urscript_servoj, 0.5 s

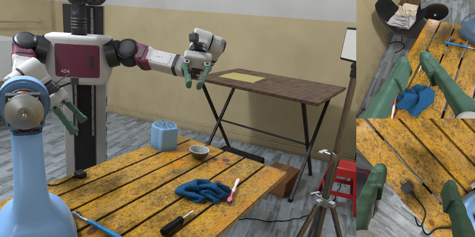R joints 53 0 74 -135 106 -45, 494 60 201, 2 62 -79, 99 -15 -9, 78. L joints 40 72 74 -98 68 -11, 577 415 369, 82 -19 -54, -18 -98 6, 14. Torso joints 562. Camera 1526 240 568, -94 13 -31, 12 99 7
servoj([0.9327, -0.0044, 1.2975, -2.3617, 1.8423, -0.7842]) # right
rq_move(55) # right
servoj([0.6998, 1.2633, 1.2969, -1.7092, 1.1817, -0.1992]) # left
rq_move(220) # left
set_torso([0.562])

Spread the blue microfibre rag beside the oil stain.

servoj([0.8202, -0.0188, 1.3740, -2.2687, 1.7985, -0.9190]) # right
servoj([0.5941, 0.9667, 0.9916, -1.8429, 1.0807, -0.6293]) # left
